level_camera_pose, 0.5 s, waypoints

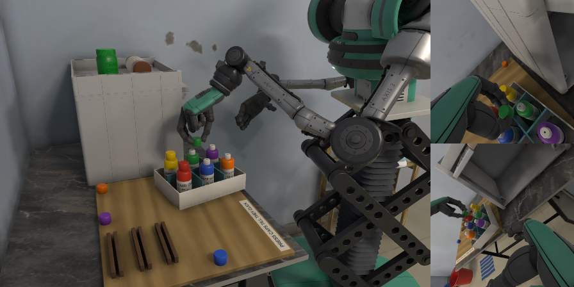R 140 312 1055, 12 20 -97, -93 37 -4, 96, tips 15 -12 123, 21 106 124, 4 106 125, -13 107 122, -28 104 102. L -45 300 801, 0 100 -1, 97 0 24, 19, tips 15 -30 124, 23 -64 125, 6 -64 125, -10 -43 56, -22 -41 51. Base. Camera 1146, 0 37 93, 100 -1 0
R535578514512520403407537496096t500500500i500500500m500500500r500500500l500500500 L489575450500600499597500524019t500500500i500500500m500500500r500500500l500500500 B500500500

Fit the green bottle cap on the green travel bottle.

L485575455500600500597500524004t501488497i499505499m500506498
